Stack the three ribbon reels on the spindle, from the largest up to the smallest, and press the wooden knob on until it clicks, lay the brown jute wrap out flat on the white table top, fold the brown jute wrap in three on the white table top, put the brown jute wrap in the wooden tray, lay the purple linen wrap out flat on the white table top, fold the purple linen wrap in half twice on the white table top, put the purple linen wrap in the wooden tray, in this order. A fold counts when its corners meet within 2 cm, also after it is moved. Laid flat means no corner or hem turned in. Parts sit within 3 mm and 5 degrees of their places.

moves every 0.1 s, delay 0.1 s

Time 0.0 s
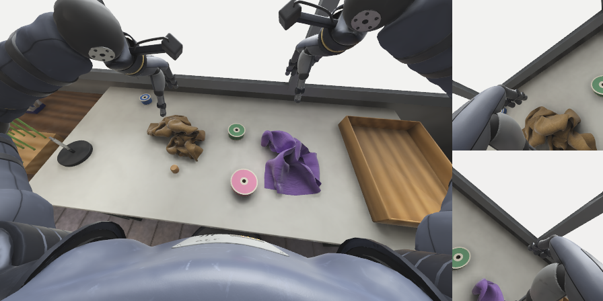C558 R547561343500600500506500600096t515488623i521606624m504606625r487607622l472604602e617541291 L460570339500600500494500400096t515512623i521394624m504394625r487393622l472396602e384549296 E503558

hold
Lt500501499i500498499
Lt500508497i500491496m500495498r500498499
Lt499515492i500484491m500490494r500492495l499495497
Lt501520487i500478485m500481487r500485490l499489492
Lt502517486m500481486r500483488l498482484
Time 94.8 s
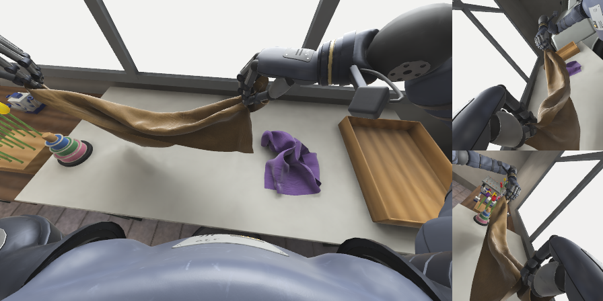C558 R513553316463591520419458542000t510544623i517550624m505557624r487552622l472552609e623552284 L386553332541591509411542480000t514462625i522450626m505451625r488453622l473451610e364549257 E503558

R519478489 L482478493500499500500
R521493490499500499500 L481490493499496502500
R517515495499500497500 L485511496499492504500
R510533504499500497500 L493530502498490505500
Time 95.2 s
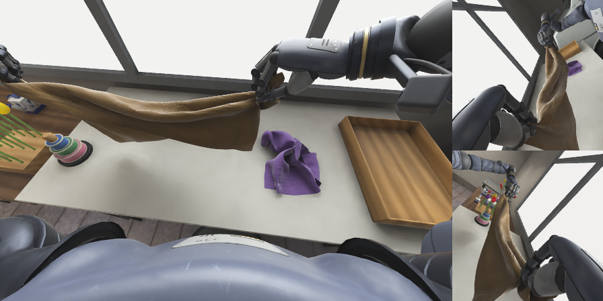C558 R520549312464591520419459542000t510544623i517550624m505558624r487552622l472552609e627550278 L379549330539592511412540476000t514462625i522450626m505451625r488453622l473451610e364549259 E503558

R504544511498500497500 L500541507498489505500
R502546521498502497500 L503542512498489506500
R503542529498505498500 L503537516498490506500
R504537534499506498500 L504533519497491505500
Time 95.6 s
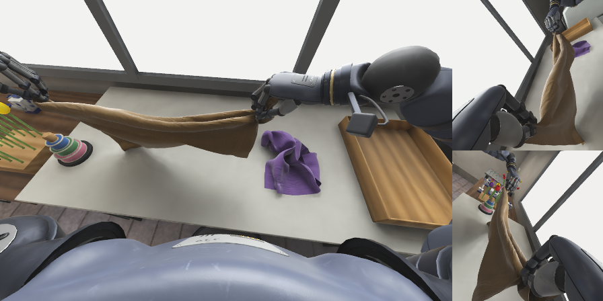C558 R522568319468593518418463545000t510544623i517550624m505558624r487552622l472552609e629557274 L378566334529595513414532461000t514462625i522450626m505451625r488453622l473451610e363545249 E503558

R504535538499506498500 L504531521497491505500
R503534539499506498500 L504530521497490506500
R503533538499506497500e490511512 L503529521498490506500
R504532538499506497500e490510512 L504528521498491505500
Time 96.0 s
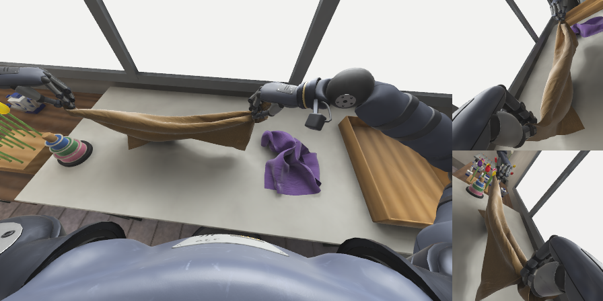C558 R524584335472594518422467553000t510544623i518550624m505558624r487552622l472552609e626565277 L380580343519597512418523447000t514462625i522450626m505451625r488453622l473451610e363547250 E503558

R504532539499507498500e488512512 L504528521497492505500
R503533540499507498500 L504527522498493504500
R503532541499506497500 L504527523498493503500
R503531540498506497500 L504527523498493502500e504510518
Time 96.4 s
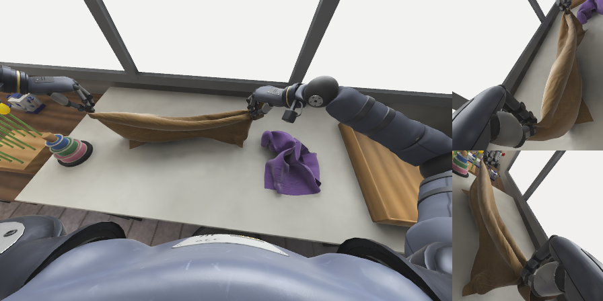C558 R526598353478596518426471561000t509545622i518549624m505558624r487552622l472552609e620570283 L381592352512599510424515437000t514462625i522450626m505451625r488453622l473451610e364552256 E503558

R502531540498507497500 L504526523498494502500
R502531541498507497500 L504524523499494503500
R502531540498506497500 L505526522498493503500
R502532539498505497500 L505525521497492503500
